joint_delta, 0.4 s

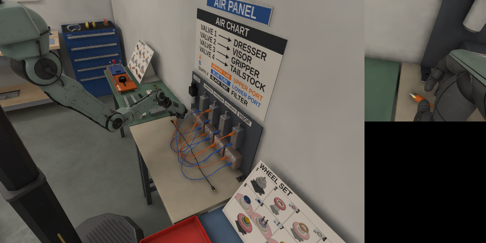R joints -5 26 66 -21 -57 63, 782 23 21, 22 22 -95, 70 -71 0, 9, tips 22 37 129, 24 76 131, 8 53 90, -14 48 79. Torso joints 744. Base. Camera -123 -789 889, 61 52 -60, 65 -76 1

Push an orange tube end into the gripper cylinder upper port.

R499514443487540522501t500500500i500500500m500500500r500500500 B500500500
